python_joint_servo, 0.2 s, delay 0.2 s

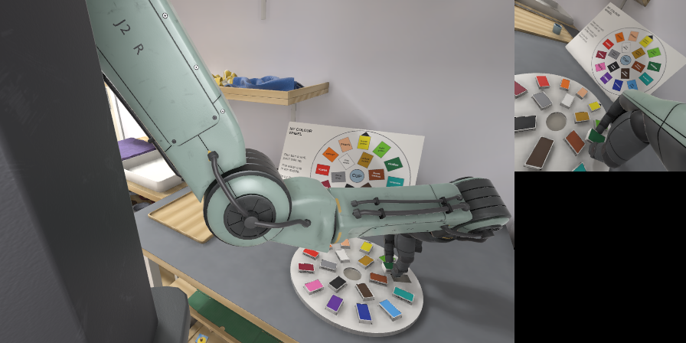R joints 88 21 68 37 -81 -79, 226 -521 48, 1 2 -100, 98 -21 1, 9, tips 20 35 149, 21 73 150, 8 54 76, -13 52 68. Torso joints 775. Base. Camera -204 -163 484, 91 -10 -40, -11 -99 0
arm.servo_j([1.533, 0.358, 1.191, 0.642, -1.415, -1.373])
arm.gripper.move(0.009)
arm.move_thumb(0.020, 0.035, 0.149)
arm.move_index(0.021, 0.073, 0.150)
arm.move_middle(0.008, 0.054, 0.076)
arm.move_ring(-0.013, 0.052, 0.068)
torso.move(0.775)
base.move(0.000, 0.000, 0.000)

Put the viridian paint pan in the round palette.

arm.servo_j([1.549, 0.392, 1.119, 0.632, -1.353, -1.377])
arm.gripper.move(0.000)
arm.move_thumb(0.021, 0.044, 0.147)
arm.move_index(0.022, 0.065, 0.148)
arm.move_ring(-0.013, 0.051, 0.068)
